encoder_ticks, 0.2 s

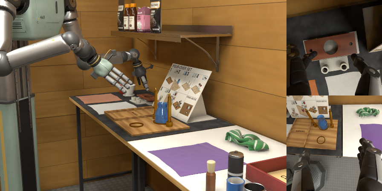R joints 21 36 -24 112 -65 -30 150, 550 -98 1055, 44 55 -71, 79 -62 1, 126, tips 0 -75 145, 23 74 147, 0 74 147, -23 74 147. L joints 9 10 64 86 -27 -79 83, 386 672 898, 27 21 -94, 52 -85 -4, 92, tips 0 56 145, 23 -98 133, 0 -54 147, -23 -102 129. Torso joints 912. Base. Camera 1241 -1574 1333, -36 91 -20, 93 36 -1
2289,2463,1773,3323,1305,1706,3751,126,0,-75,145,23,74,147,0,74,147,-23,74,147,2150,2157,2774,3023,1742,1151,2998,92,0,56,145,23,-98,133,0,-54,147,-23,-102,129,912,0,0,2048

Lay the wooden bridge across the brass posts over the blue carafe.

2288,2463,1773,3322,1307,1706,3750,126,0,-75,145,23,74,147,0,74,147,-23,74,147,2169,2227,2840,2920,1693,1161,2983,93,0,56,145,23,-102,129,0,-54,147,-23,-103,129,913,0,0,2048
